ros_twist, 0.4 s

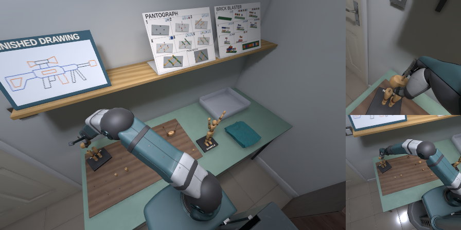R 640 425 231, -5 33 -94, 99 17 1, 14, tips 15 26 124, 15 66 125, 7 45 63. Base. Head -28 47. Camera 11 137 947, 61 -32 -73, -46 -89 0

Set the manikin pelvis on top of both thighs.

twist: {linear: {x: 0.000, y: 0.000, z: -0.031}, angular: {x: -0.02, y: 0.04, z: 0.01}}
gripper: {position: 0.000}
thumb: {thumb_x: 0.000, thumb_y: 0.000, thumb_z: 0.000}
index: {index_x: 0.000, index_y: 0.000, index_z: 0.000}
middle: {middle_x: 0.000, middle_y: 0.000, middle_z: 0.000}
cmd_vel: {linear: {x: 0.000, y: 0.000}, angular: {z: 0.000}}
head: {pan: 0.00, tilt: 0.00}
